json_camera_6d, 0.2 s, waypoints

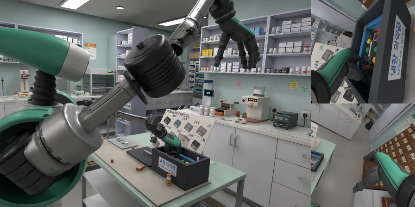R 239 -123 658, -5 99 15, 92 -1 38, 96, tips 15 -12 123, 21 106 124, 4 106 125, -13 107 122, -28 104 102. L 95 279 1123, 5 88 47, -99 -2 14, 5, tips 15 -32 124, 15 -61 126, 7 -45 63, -10 -43 56, -22 -42 51. Base. Camera 523, 4 -99 -15
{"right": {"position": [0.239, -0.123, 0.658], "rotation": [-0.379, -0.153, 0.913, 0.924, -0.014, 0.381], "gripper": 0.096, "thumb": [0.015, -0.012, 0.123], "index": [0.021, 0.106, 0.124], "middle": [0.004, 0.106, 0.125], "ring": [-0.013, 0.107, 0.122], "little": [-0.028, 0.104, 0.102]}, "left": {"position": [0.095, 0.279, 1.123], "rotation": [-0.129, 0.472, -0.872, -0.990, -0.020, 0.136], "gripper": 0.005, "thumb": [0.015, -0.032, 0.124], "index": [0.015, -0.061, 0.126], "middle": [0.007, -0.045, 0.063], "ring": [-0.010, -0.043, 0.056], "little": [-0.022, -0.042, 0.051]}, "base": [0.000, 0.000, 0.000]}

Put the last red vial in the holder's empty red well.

{"right": {"position": [0.239, -0.123, 0.658], "rotation": [-0.379, -0.154, 0.913, 0.924, -0.014, 0.381], "gripper": 0.096, "thumb": [0.015, -0.012, 0.123], "index": [0.021, 0.106, 0.124], "middle": [0.004, 0.106, 0.125], "ring": [-0.013, 0.107, 0.122], "little": [-0.028, 0.104, 0.102]}, "left": {"position": [0.095, 0.279, 1.123], "rotation": [-0.129, 0.472, -0.872, -0.991, -0.019, 0.136], "gripper": 0.007, "thumb": [0.016, -0.032, 0.124], "index": [0.016, -0.061, 0.125], "middle": [0.007, -0.045, 0.063], "ring": [-0.010, -0.043, 0.056], "little": [-0.022, -0.042, 0.051]}, "base": [0.000, 0.000, 0.000]}
